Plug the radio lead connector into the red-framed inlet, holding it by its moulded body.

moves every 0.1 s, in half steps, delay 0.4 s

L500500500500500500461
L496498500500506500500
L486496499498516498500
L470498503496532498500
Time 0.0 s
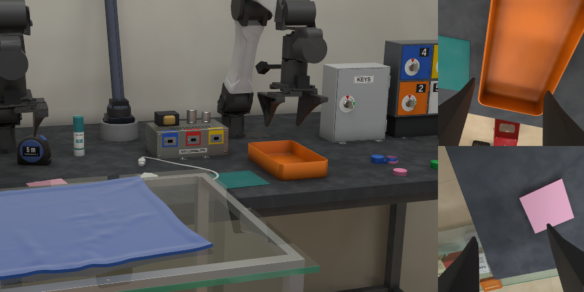C514 R398590605500600501594499533075 L537592656499600501594501534075

L448498505494552498500
L419498510494578500500
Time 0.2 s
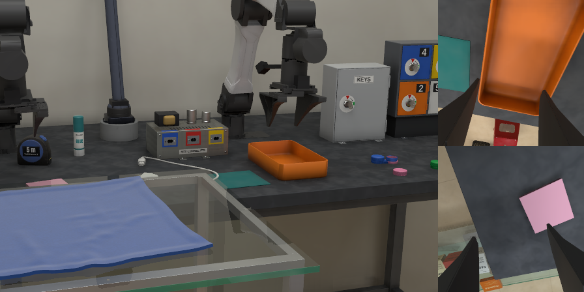C514 R398590605500600501594499534075 L537592655499600501594501533044

L395496511492600500500
L375496514490618502500
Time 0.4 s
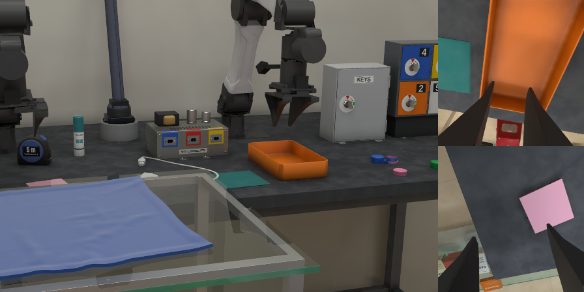C514 R398590605500600501594499534075 L535592655499600501596501526036

L367496514490628504500
L367496516492632506500
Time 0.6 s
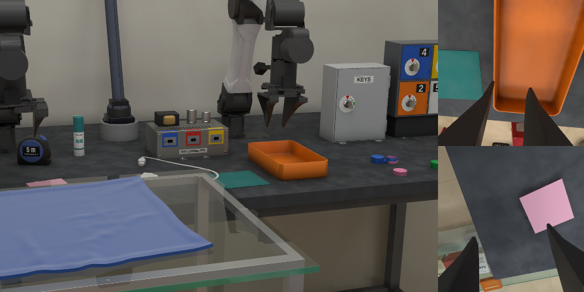C514 R398590605500600501594499534075 L531592656499600500599501513036

L367500516494634506500
L365506515496636506500
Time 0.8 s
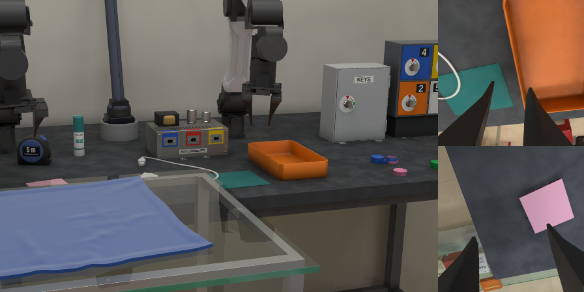C514 R398590605500600501594499534075 L522592656499600498598501483036

L363510515500636506500
L363512513502636508500
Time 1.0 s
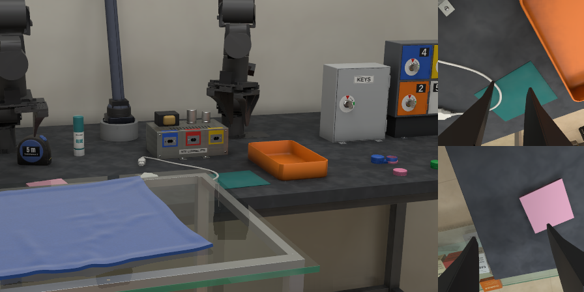C514 R398590605500600501594499533075 L508592657496600496579501439036

L365516513504636508500
L367522510504632508500
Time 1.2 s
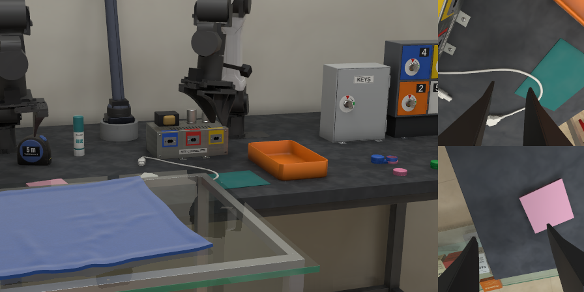C514 R398590605500600501594499534075 L497592658493600497548501412036

L370528506504628510500
L380534504504618510500
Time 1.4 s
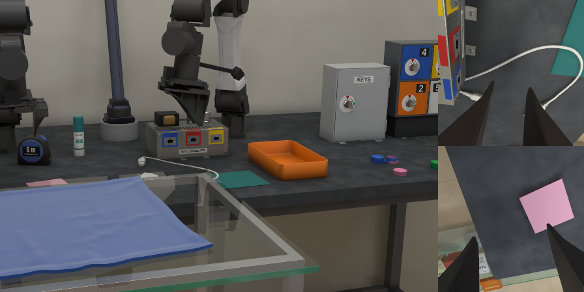C514 R398590605500600501594499534075 L486593659490600500510501400036

L396542503504606508500
L422550504504586506500
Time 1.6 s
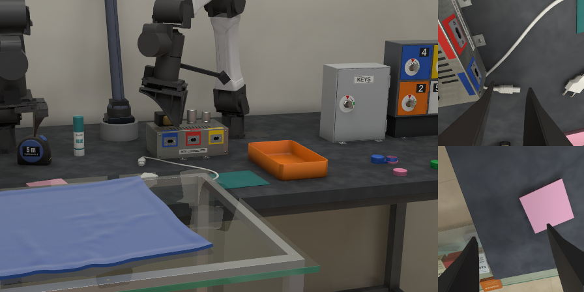C514 R398590605500600501594499534075 L477594660489599504479502402036

L448556507506566502500
L468550506504542500500
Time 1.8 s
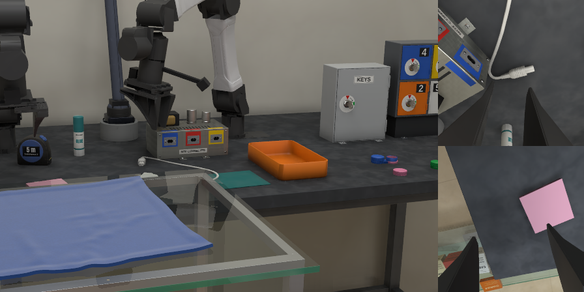C514 R398590605500600501594499534075 L467596660489599509445501416036

L484540507504522500500
L494530510
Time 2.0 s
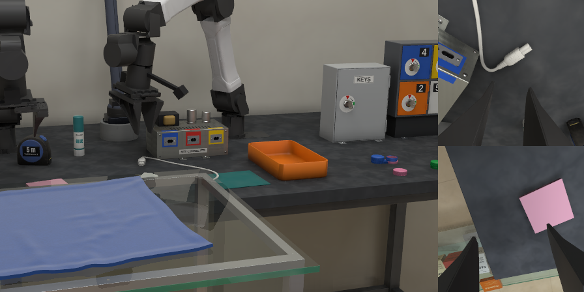C514 R398590605500600501594499534075 L458601661491599514419501441036

hold
hold
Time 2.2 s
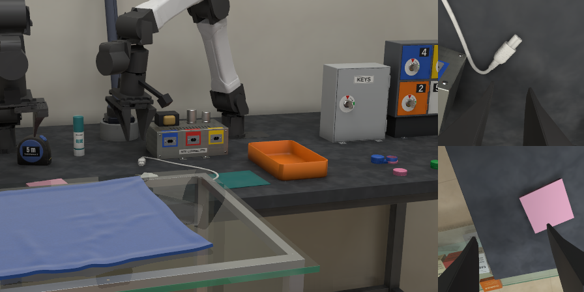C514 R398590605500600501594499534075 L454605661493599515411501454036

L498514506
hold
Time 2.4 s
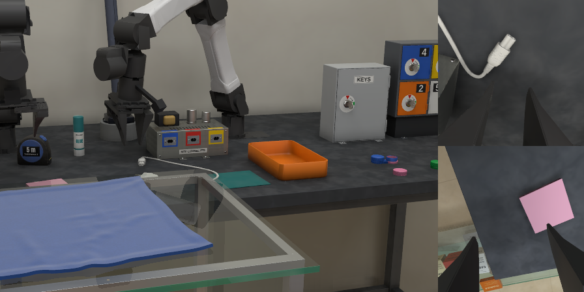C514 R398590605500600501594499534075 L454607661493599516410501456036

L510516502504502496500
L528518499506500492500
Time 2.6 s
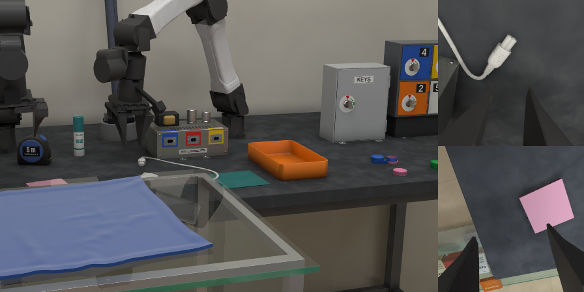C514 R398590605500600501594499534075 L454607661493598516410501456036

L538528498506498490500
L540540494506496490500
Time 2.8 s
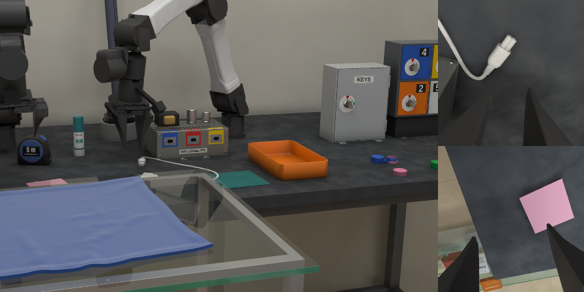C514 R398590605500600501594499534075 L454607661493598516410501456036

L532548494
L520550493504500494500
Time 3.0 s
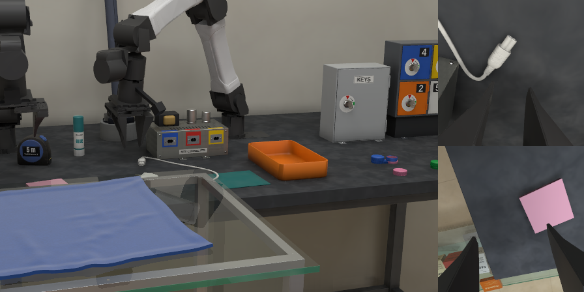C514 R398590605500600501594499534075 L454608661494598516410501457036

L510542496
L506534498502500496500
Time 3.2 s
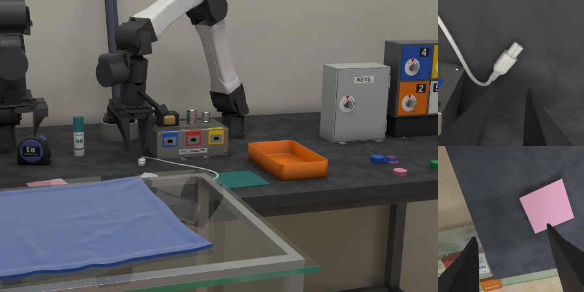C514 R398590605500600501594499534075 L458610661496598518411505455036

L506524500
hold
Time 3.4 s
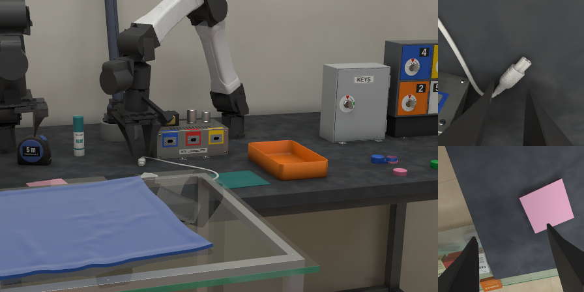C514 R398590605500600501594499534075 L460614660497598519411506455036

L508514500502500498464
hold
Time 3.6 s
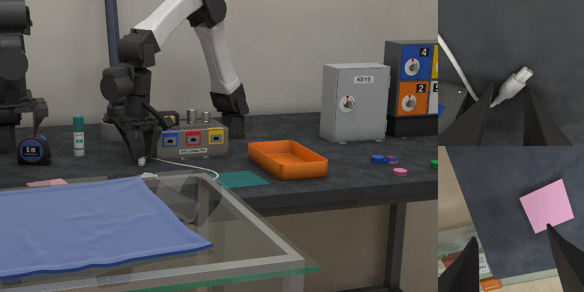C514 R398590605500600501594499534075 L460616660498598519411507455036

L508514504502500496500
L508514504
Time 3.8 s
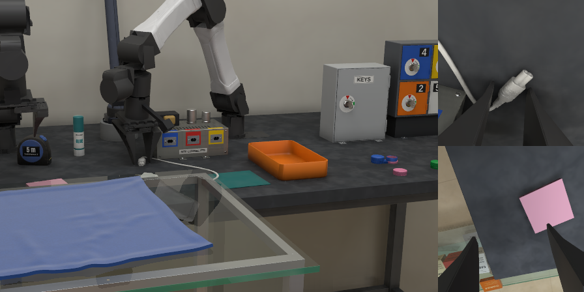C514 R398590605500600501594499534075 L460616660498598519411507455036

hold
hold
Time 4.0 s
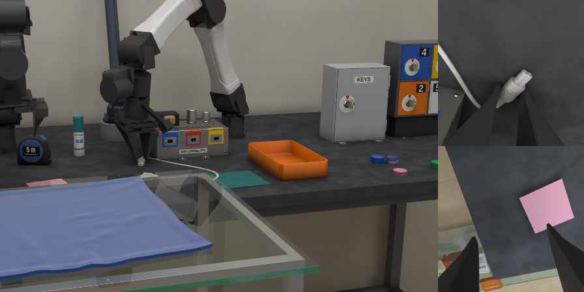C514 R398590605500600501594499534075 L459616659497598519411506455016

L504496500498500498500
L500480496496500500500
L502470494496496502500
L502462494496484504500
L505452488494454506500
L513448485492420508500
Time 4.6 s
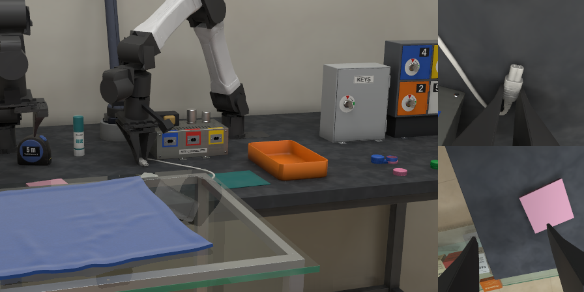C514 R398590605500600501594499534075 L459616659498598519411506456016

L529454489494392506500
L542464494496376504500
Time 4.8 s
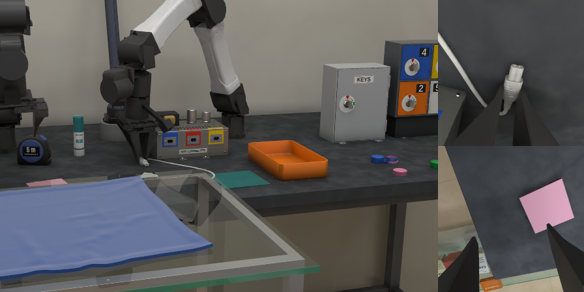C514 R398590605500600501594499534075 L460615660498598520411507455016

L552474497494368502500
L560480497494364500500
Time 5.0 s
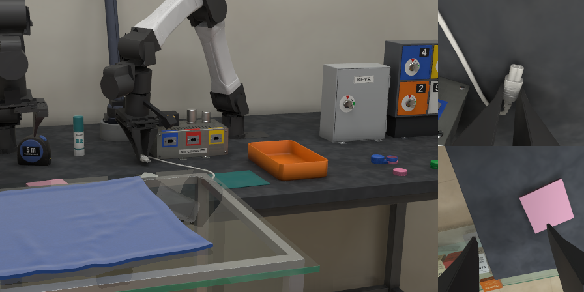C514 R398590605500600501594499534075 L460612659494598518418506442016

L562486497494364498500
L562488495494364498500
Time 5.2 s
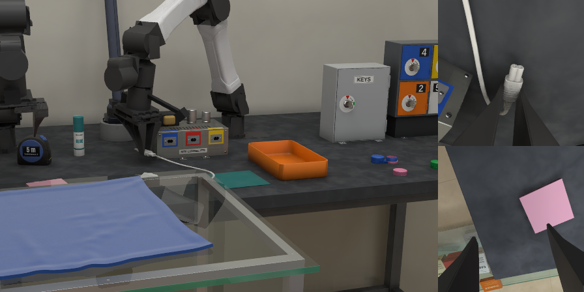C514 R398590605500600501594499534075 L462610659490598515434504425016

L562492497494364498500
L564494499494364498500
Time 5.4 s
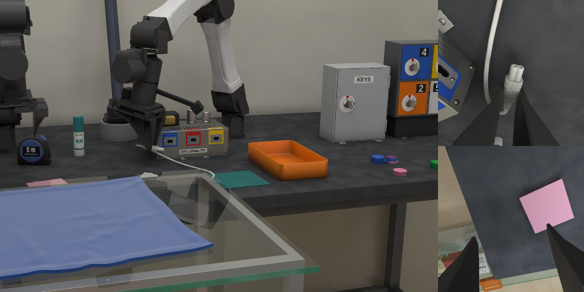C514 R398590605500600501594499534075 L468607658484599506477502403016

L566494499496364498500
L566494503496364496500
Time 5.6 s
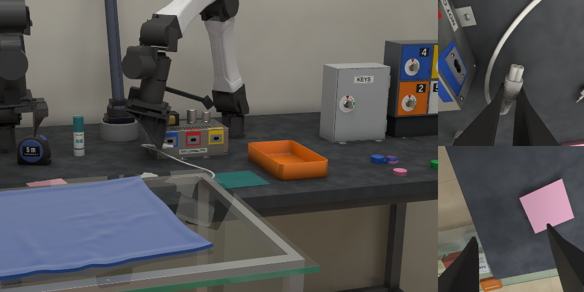C514 R398590605500600501594499534075 L473606658484599498517501402016

L564498509498370496500
L557500519500380494500
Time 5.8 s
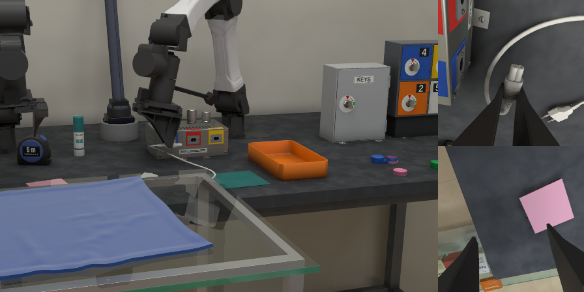C514 R398590605500600501594499534075 L478606657487599491554500416016

L549502522500396496500
L539502526500410496500
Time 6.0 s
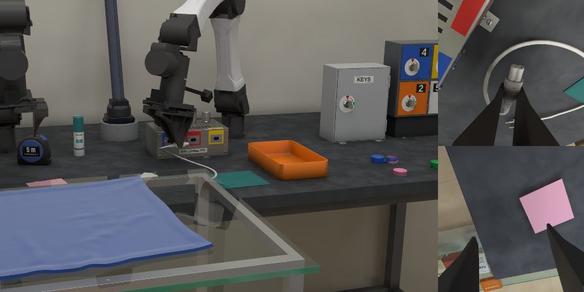C514 R398590605500600501594499534075 L483606657492599487583499444016

L525502523500438498500
L513502521498466498500
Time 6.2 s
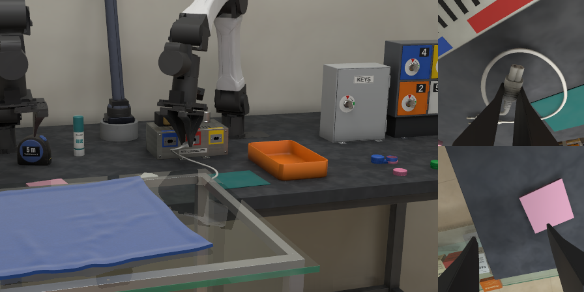C514 R398590605500600501594499534075 L488606658499599485598497479016

L503502518
L501502516
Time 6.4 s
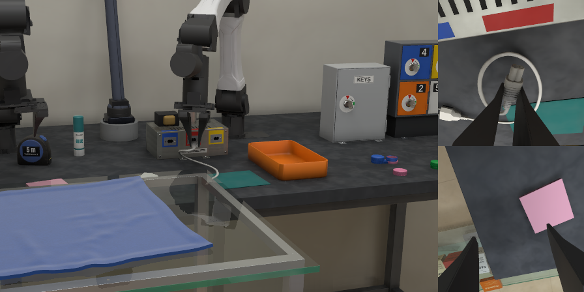C514 R398590605500600501594499534075 L491606659504599485600497502016

hold
hold
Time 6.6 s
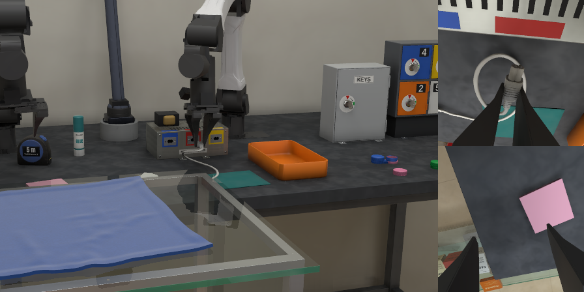C514 R398590605500600501594499534075 L493607661507599486597496524016

hold
L495498512502498502500
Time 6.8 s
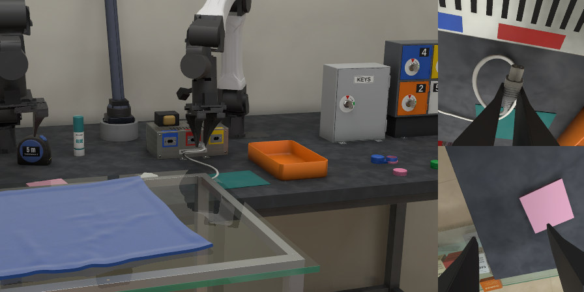C514 R398590605500600501594499534075 L493607663508599487596496529016

L491498520504496502500
L489498525506496502500
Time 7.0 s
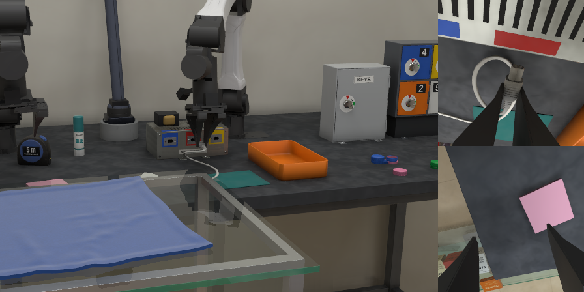C514 R398590605500600501594499534075 L493607663508599487596496529016

L489500527506496502500
L491500526
L491498524
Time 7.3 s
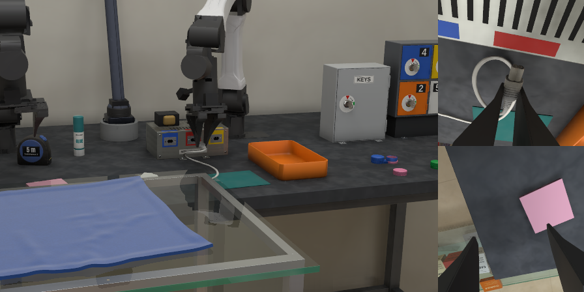C514 R398590605500600501594499534075 L493607664508599488595496530016

L493496520
L493498516
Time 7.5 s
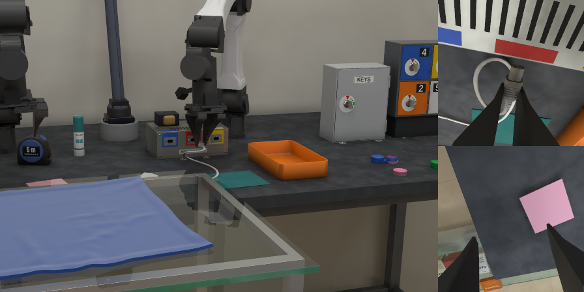C514 R398590605500600501594499534075 L492607665508599489595496531016

hold
hold
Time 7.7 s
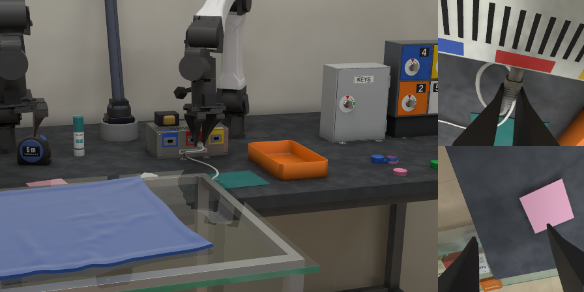C514 R398590605500600501594499534075 L492608667507599490595496531016

hold
L496496506500498502500
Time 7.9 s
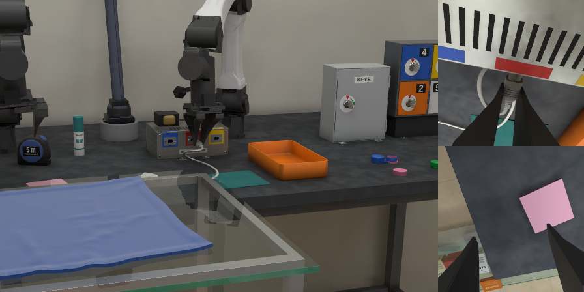C514 R398590605500600501594499534075 L491607668507599490595496531016

L496496504498498504500
hold
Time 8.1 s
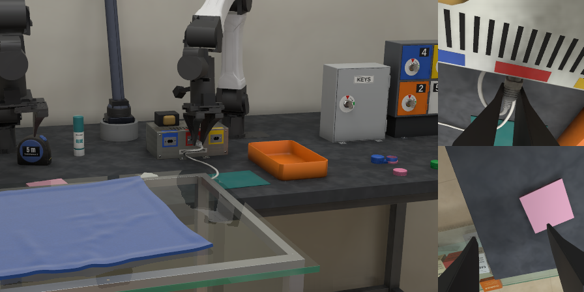C514 R398590605500600501594499534075 L491608668507599490595496531016

L494498506
L494498508
L493498514500500502500
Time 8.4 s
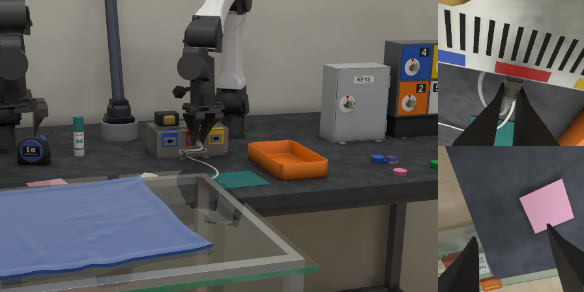C514 R398590605500600501594499534075 L491607668507599490595497532016

L493498528506502502500
L490498542514502503500
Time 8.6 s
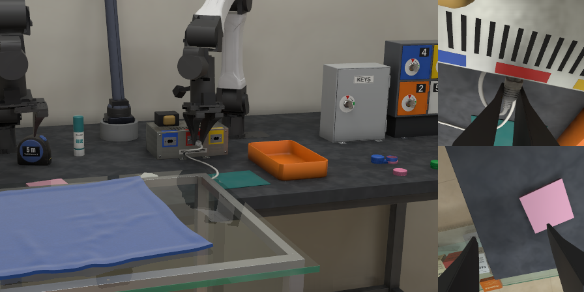C514 R398590605500600501594499534075 L491607668507599490595497532016

L492498542
hold
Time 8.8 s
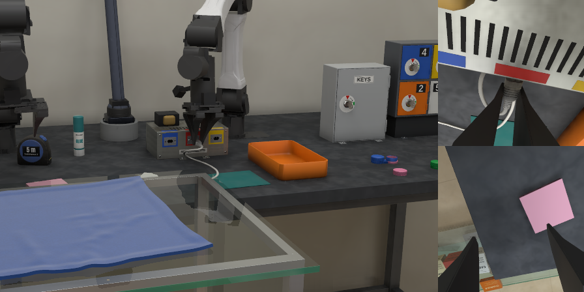C514 R398590605500600501594499534075 L491607669507599490595497532016

hold
L486496579532502506500
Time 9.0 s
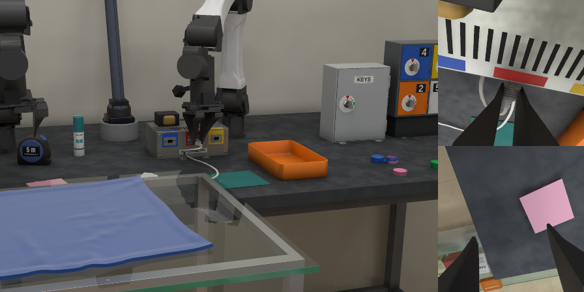C514 R398590605500600501594499534075 L491607670507599490595497532016

L484492623550502510500
L484482669570502511500
L483470719591502514500
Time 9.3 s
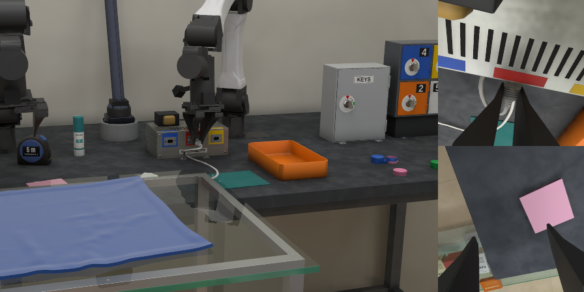C514 R398590605500600501594499534075 L491607670507599490595497532016

L481452759611500513500
L476432797631498516500
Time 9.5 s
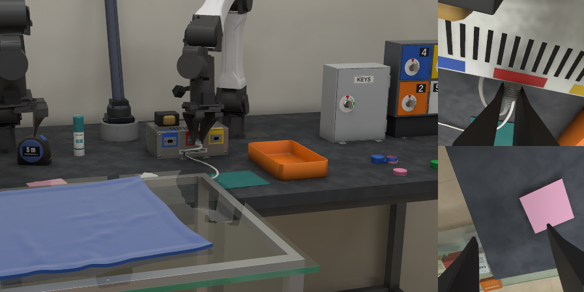C514 R398590605500600501594499534075 L491607671507599491595496532016

L463418815643496521500
L450408826653494525500
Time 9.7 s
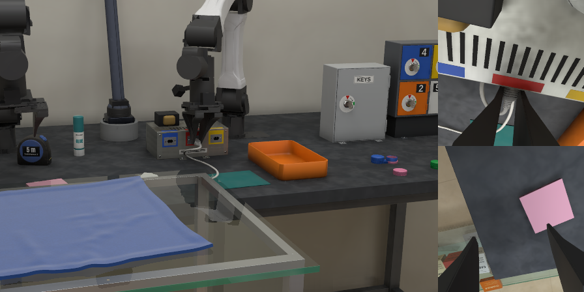C514 R398590605500600501594499533075 L491607673507599492595496532016

L446404820653492527500
L449408806645492527500
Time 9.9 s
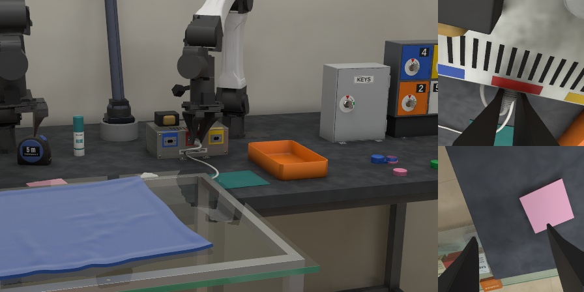C514 R398590605500600501594499534075 L491607673507599492594496533016

L460434756617496522500
L473462693583502514500
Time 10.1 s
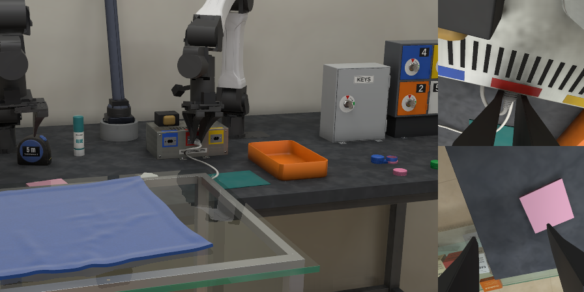C514 R398590605500600501594499534075 L491608675507600493594495533016

L482484615550504510500
L490498540516502507500
L495500486494500504500
L497498448478498499500
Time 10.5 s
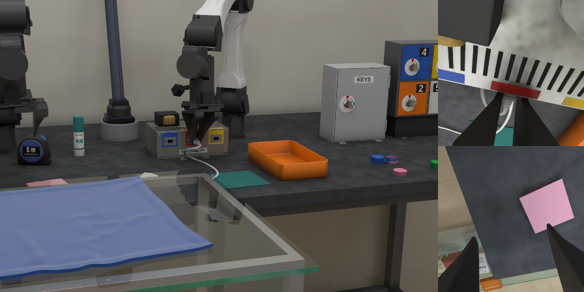C514 R398590605500600501594499533075 L491607674507599493594496532016

L501498442476498499500
L499498448
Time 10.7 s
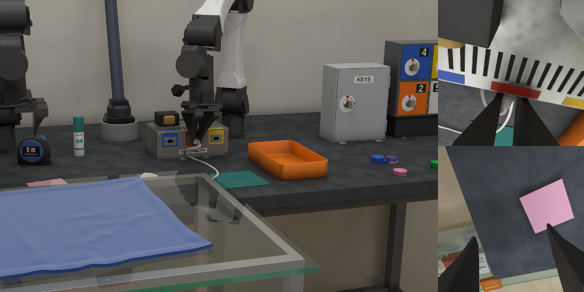C514 R398590605500600501594499534075 L490607673506599489595498532016

L495502476488502499500
L492504500498502502500
L494506504500502502500
L494506504
hold
hold
L494506504500502500522
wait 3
L500500498500498502506
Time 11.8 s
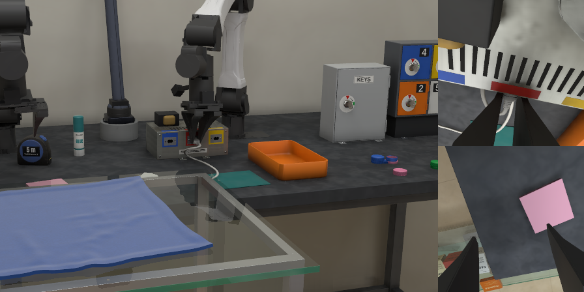C514 R398590605500600501594499534075 L490607673506599489595498532018

L506488492
L509470482502498502531
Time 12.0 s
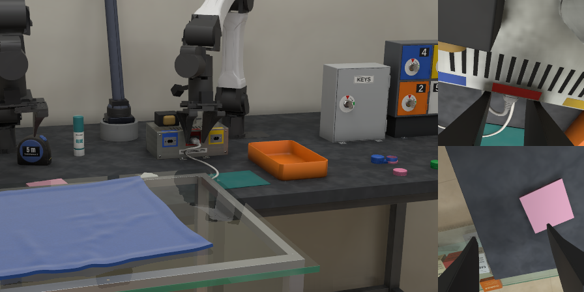C514 R398590605500600501594499534075 L489607673506599489595498532038

L511446473
L512428461
